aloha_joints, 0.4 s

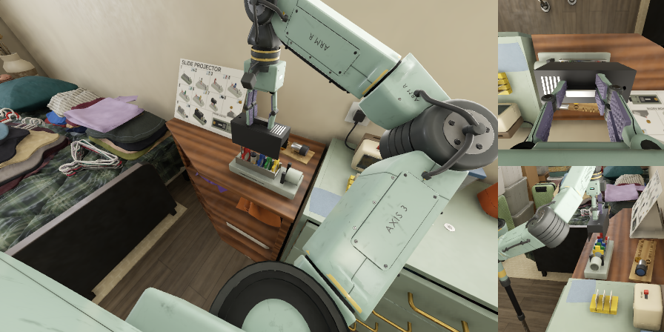R joints 35 113 -64 95 -62 111 -98, 646 140 1066, 0 0 -100, 20 98 0, 49. Torso joints 590. Camera 232 27 1320, 65 24 -72, 34 -94 0
[0.613, 1.978, -1.117, 1.662, -1.085, 1.944, -1.704, 0.41, 0.590]

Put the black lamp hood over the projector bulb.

[0.619, 1.960, -1.127, 1.687, -1.097, 1.928, -1.695, 0.33, 0.590]
